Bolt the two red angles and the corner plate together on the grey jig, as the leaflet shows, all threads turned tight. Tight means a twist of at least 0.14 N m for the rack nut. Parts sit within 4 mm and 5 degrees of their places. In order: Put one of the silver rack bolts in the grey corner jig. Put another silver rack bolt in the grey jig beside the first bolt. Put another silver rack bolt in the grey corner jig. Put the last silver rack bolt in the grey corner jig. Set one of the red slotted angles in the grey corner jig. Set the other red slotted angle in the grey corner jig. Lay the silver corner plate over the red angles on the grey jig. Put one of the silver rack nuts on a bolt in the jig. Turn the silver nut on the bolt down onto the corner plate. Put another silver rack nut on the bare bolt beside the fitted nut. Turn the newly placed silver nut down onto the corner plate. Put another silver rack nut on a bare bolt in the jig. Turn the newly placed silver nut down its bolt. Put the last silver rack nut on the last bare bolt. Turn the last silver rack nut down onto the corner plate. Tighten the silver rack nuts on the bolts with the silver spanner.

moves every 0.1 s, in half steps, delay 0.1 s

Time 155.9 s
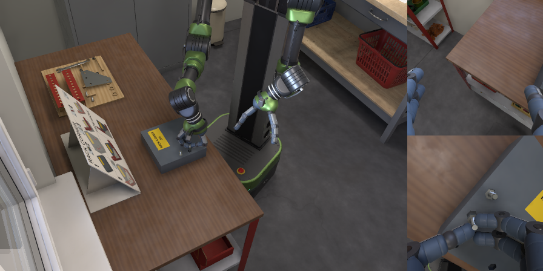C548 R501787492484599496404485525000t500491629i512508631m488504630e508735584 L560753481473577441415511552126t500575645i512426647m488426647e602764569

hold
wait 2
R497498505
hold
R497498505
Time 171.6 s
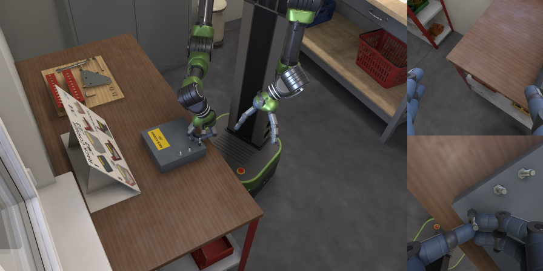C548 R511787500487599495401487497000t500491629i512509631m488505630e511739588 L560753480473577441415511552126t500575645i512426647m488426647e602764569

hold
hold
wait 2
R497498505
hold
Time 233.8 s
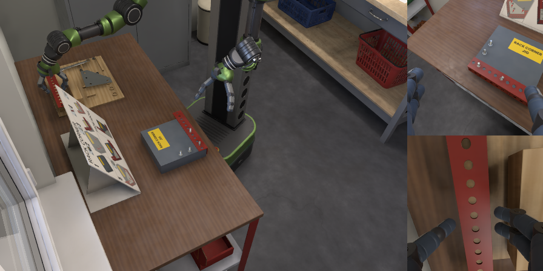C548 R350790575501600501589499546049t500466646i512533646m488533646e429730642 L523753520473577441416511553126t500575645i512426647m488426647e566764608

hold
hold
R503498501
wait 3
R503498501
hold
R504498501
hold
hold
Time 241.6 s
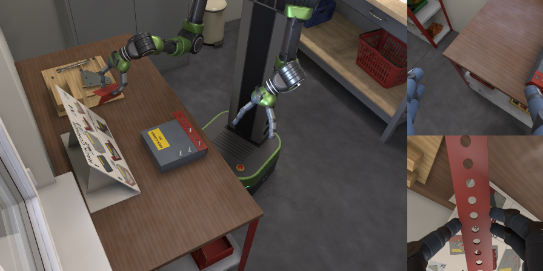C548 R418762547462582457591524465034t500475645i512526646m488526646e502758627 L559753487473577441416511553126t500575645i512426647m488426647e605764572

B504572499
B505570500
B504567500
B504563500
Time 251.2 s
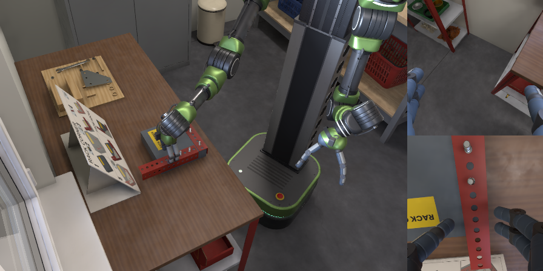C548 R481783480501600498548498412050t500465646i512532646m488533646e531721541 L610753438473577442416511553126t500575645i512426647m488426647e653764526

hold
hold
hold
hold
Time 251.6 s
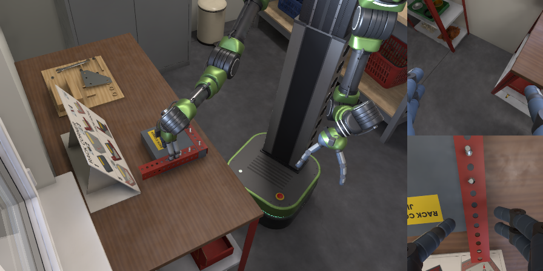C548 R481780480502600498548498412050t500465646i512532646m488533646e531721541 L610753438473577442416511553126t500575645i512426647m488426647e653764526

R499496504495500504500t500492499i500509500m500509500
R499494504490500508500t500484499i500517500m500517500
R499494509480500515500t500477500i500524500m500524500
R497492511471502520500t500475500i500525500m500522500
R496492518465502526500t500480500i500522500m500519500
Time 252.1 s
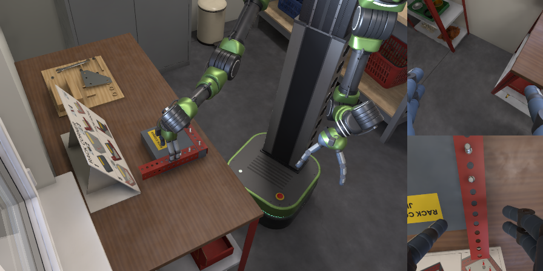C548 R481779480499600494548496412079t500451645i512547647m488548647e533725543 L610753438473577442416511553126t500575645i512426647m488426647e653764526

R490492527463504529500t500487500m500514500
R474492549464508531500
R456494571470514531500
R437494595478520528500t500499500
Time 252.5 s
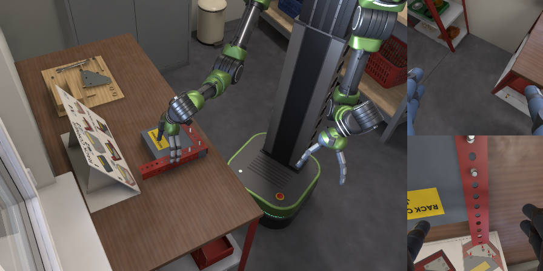C548 R479778482485596476548486413121t500430646i512569647m488568647e538739554 L610753438473577442416511553126t500575645i512426647m488426647e653764526

R424496609485526524500
R417498618489528518500
R413500619492530513500
R413502619487528513500
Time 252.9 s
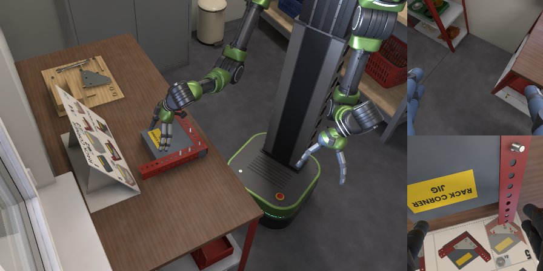C548 R470777495470590469541483410123t500429646i512570647m488569647e540748566 L610753438473577442416511553126t500575645i512426647m488426647e653764526

R417504614482524514500
R435510595482518514500
R452512573485512513500
R473510545490508509500
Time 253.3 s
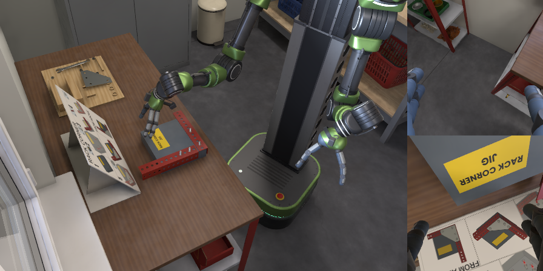C548 R455778514459585467529478407123t500429646i512570647m488569647e539753576 L610753438473577442416511553126t500575645i512426647m488426647e653764526

hold
hold
R499500503
hold
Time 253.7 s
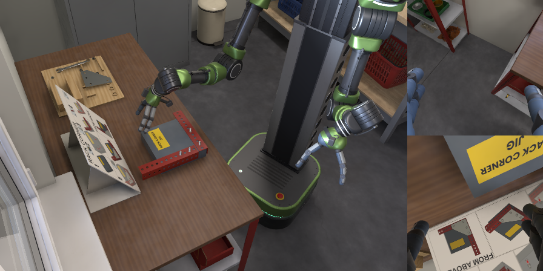C548 R451780519455582465526475407123t500429646i512570647m488569647e540755580 L610753438473577442416511553126t500575645i512426647m488426647e653764526

hold
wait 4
R500500500 B499497500
B498488500
B495475500
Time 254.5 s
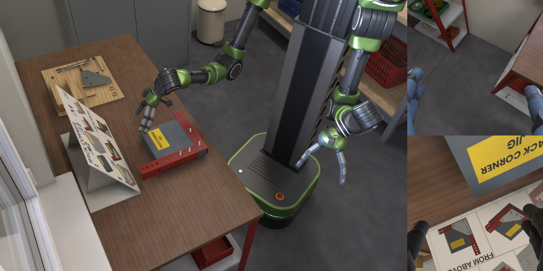C548 R451780519454582465526475407123t500429646i512570647m488569647e540755580 L610753438473577442416511553126t500575645i512426647m488426647e653764526

B493461500
R495502510 B490450500
B489442500
B487437500
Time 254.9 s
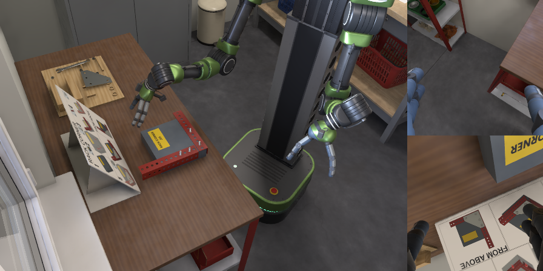C548 R444780527454582465526475407123t500429646i512570647m488569647e531755591 L604753446473577442416510553126t500575645i512426647m488426647e644764537

B487434500
B487435501
B488440501
B490447500
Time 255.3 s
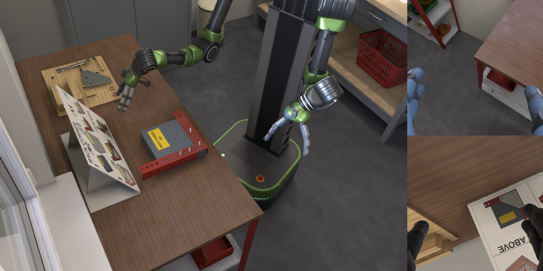C548 R425780551454582465526475407123t500429646i512570647m488569647e514755612 L584753470473577442416511553126t500575645i512426647m488426647e627764558

B492456500
B494467500
B496481500
hold
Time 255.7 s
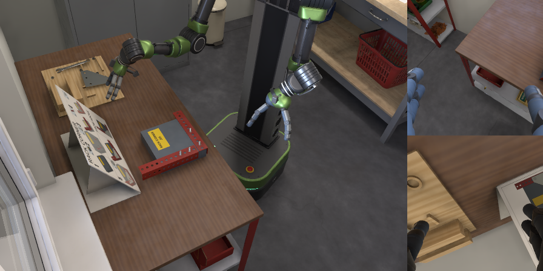C548 R412780566455582465526474407123t500429646i512570647m488569647e502755626 L571752486473577441416511553126t500575645i512426647m488426647e615764573

hold
hold
hold
hold
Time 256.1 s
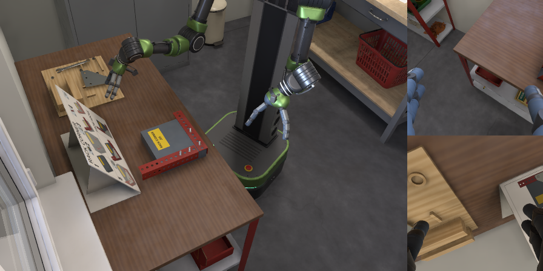C548 R412780566454582465526475407123t500429646i512570647m488569647e501755628 L571753486473577442416511553126t500575645i512426647m488426647e614764574

hold
hold
hold
hold
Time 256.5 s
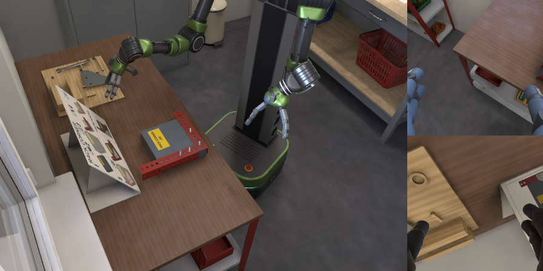C548 R411780567454582465526475407123t500429646i512570647m488569647e501755628 L571752486473577442416511553126t500575645i512426647m488426647e614764574

R493492511501502497500
R480486528502502493500
R457484556504506486500
R437486582506512479500
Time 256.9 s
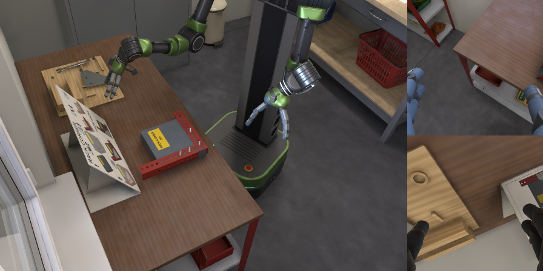C548 R411779567455582466526475407123t500429646i512570647m488569647e500754628 L571753486473577442416511553126t500575645i512426647m488426647e614764574

R422490602508516474500
R413494613510520472500
R411496618510522473500
R409498619511524475500
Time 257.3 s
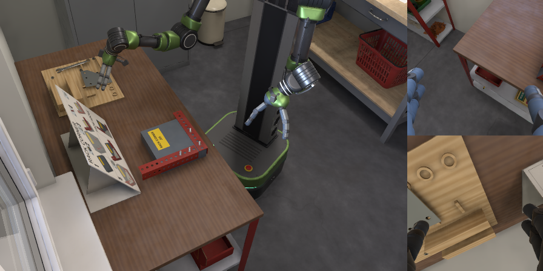C548 R400778581463588471516476404123t500429646i512570647m488569647e490750628 L571753486473577442416511553126t500575645i512426647m488426647e614764574

R412508616512524473500
R418522607515524468500
R433540585517520463500
R452552560518514460500
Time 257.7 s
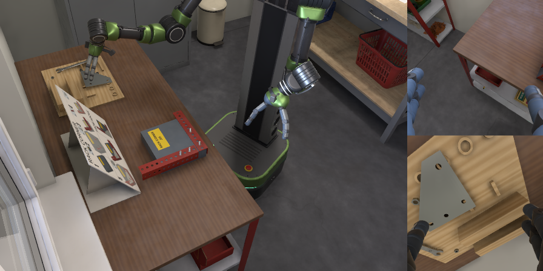C548 R387779598474595481501481402123t500429646i512570647m488569647e477742630 L571753486473577442416511553126t500575645i512426647m488426647e614764574

R474554536517510467500
R489548518513506475500
R499534509
hold
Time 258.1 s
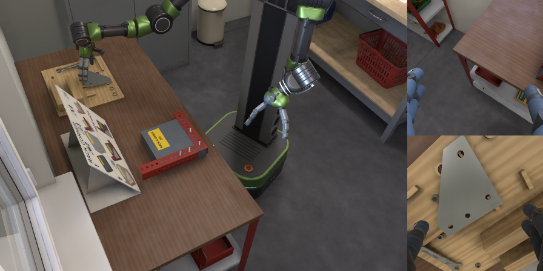C548 R380788606491599491492490401123t500429646i512570647m488569647e464730628 L570753486473577442416511553126t500575645i512426647m488426647e614764574

hold
hold
R503498501
hold
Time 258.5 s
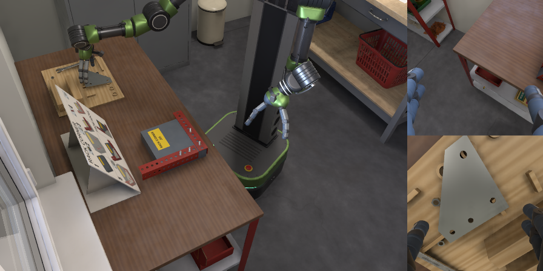C548 R381790606494600492491492401123t500429646i512570647m488569647e462727628 L571753486473577442416511553126t500575645i512426647m488426647e614764574

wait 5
R504508501
R504520501
R504532501
R503538501498500501500
R503538501
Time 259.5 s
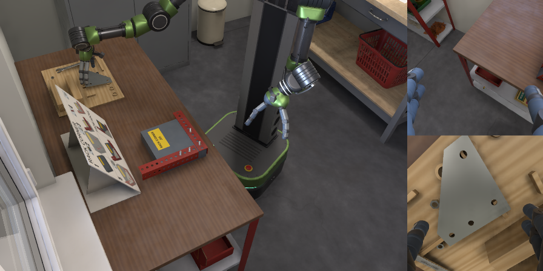C548 R381793606494600492491492401123t500429646i512570647m488569647e462727628 L571753486473577442416511553126t500575645i512426647m488426647e614764574

R503532501
R503522501
hold
hold
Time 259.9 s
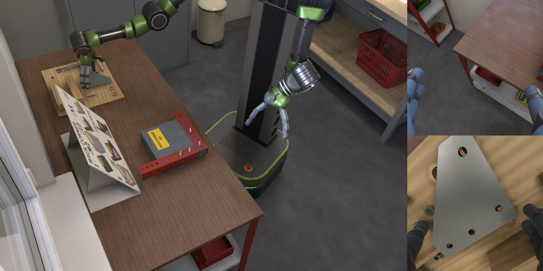C548 R381798606493599492491491401123t500429646i512570647m488569647e461726628 L571753486473577442416511553126t500575645i512426647m488426647e614764574

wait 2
Rt500504500i500495500m500496500
hold
Rt500505500i500496500m500496500
Rt500505500i500496500m500497500
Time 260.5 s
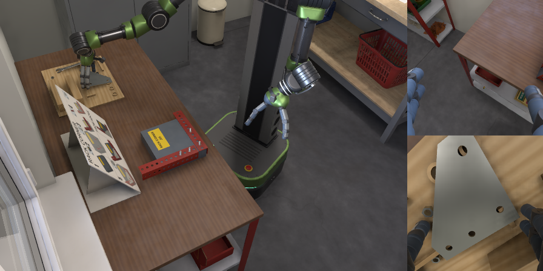C548 R381799606493599492491491401116t500432646i512565647m488566647e461726627 L571753486473577442416511553126t500575645i512426647m488426647e614764574

Rt500505500i500496500m500497500
Rt500505500i500496500m500497500
Rt500505500i500496500m500497500
Rt500499500i500501500m500497499
Rm500497499
Rm500496499
Rm500495500
Rm500494500
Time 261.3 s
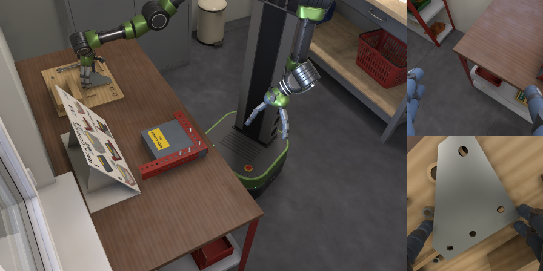C548 R381799606493599492491491401107t500436645i512562647m488558646e461726627 L571753486473577442416511553126t500575645i512426647m488426647e614764574

Rm500494500
Rm500494500
Rm500494500
Rm500494500
Rm500494500
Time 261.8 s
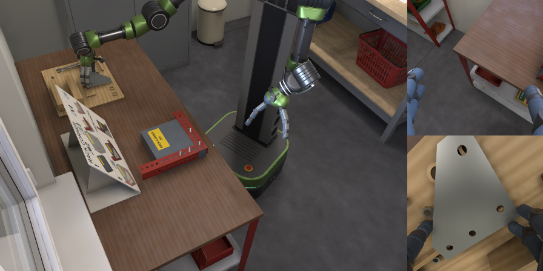C548 R381799606493599492491491401103t500435645i512562647m488550646e461726627 L571753486473577442416511553126t500575645i512426647m488426647e614764574

Rm500494500
Rm500494501
Rm500494501
hold
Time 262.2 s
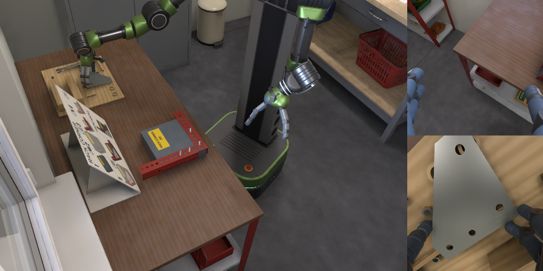C548 R381799606493599491491491401102t500435645i512563647m488546646e461726627 L571753486473577442416511553126t500575645i512426647m488426647e614764574

Rm500495500
hold
Rm500495500
Rm500495500
Rt500501500m500499500
Rt500504501i500497500m500497500
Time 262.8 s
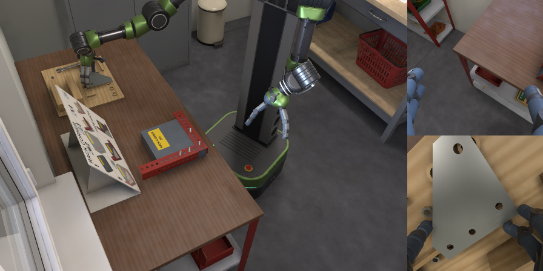C548 R381798606493599491491490401100t500435645i512563647m488544646e461726628 L571753486473577442416511553126t500575645i512426647m488426647e614764574

hold
Rt500504501
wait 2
R502500499503494501500
R499498498501484502500
R497498497501472504500
R494498496501464502500
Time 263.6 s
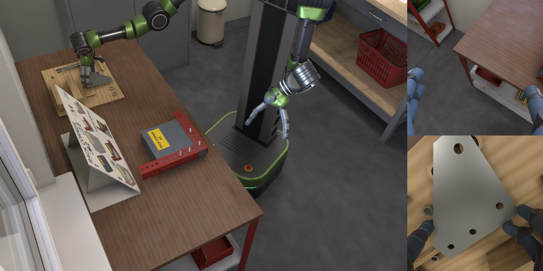C548 R380798606493599491495491401098t500437646i512561646m488543646e461726628 L571753486473577442416511553126t500575645i512426647m488426647e614764574

R494500494503460501500
R494500494504460501500
R496502495506466500500
hold
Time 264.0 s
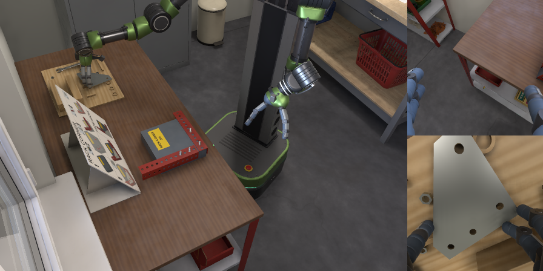C548 R379798605494599491514492401097t500437646i512561646m488543646e463728628 L571753486473577442416511553126t500575645i512426647m488426647e614764574

hold
hold
hold
hold
R503498501500500500500
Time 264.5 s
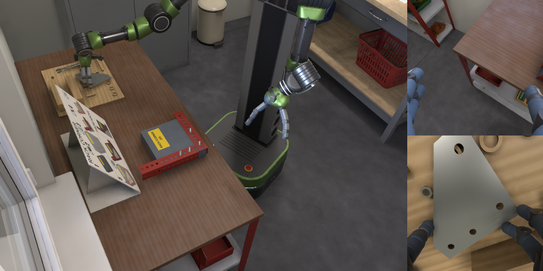C548 R379798605495600492521493403097t500437646i512561646m488542646e463729627 L571753486473577442416511553126t500575645i512426647m488426647e614764574

hold
hold
hold
R503498501500500500500
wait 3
Rt500503500m500498500
Rt500501500i500500501m500505501
Rt500497500i500503500m500517501
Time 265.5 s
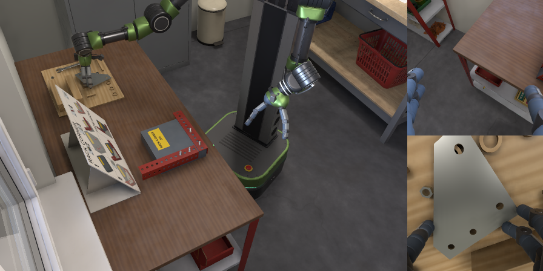C548 R379798605495599491521492403097t500438646i512561646m488543646e463729628 L571753486473577442416511553126t500575645i512426647m488426647e614764574

Rt500495500i500505500m500523500
Rt500495500i500505500m500519499
hold
hold
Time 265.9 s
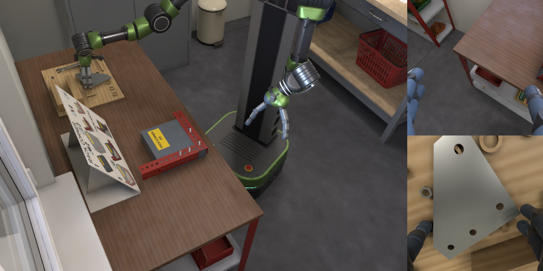C548 R379798605495599491521492403114t500433646i512566647m488563647e463729628 L571753486473577442416511553126t500575645i512426647m488426647e614764574

hold
R503496501
R503492501
R503482503503500501500
R505468503
R504456501
